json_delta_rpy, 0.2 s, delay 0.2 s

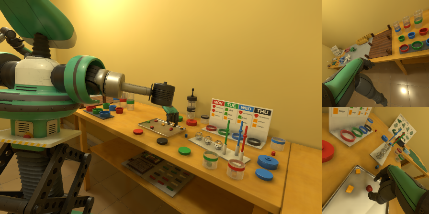R 390 -533 48, 0 0 -100, -58 -81 0, 20, tips 16 22 125, 15 71 126, 6 43 74, -10 40 66, -21 39 60. L 378 381 340, 0 0 -100, -100 0 0, 96, tips 15 12 123, 21 -106 124, 4 -106 125, -13 -107 122, -28 -104 102. Base. Camera -580 -591 408, 96 13 -25, 15 -99 5

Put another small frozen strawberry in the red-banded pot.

{"right": {"position": {"x": -0.3, "y": 0.7, "z": -4.5}}}
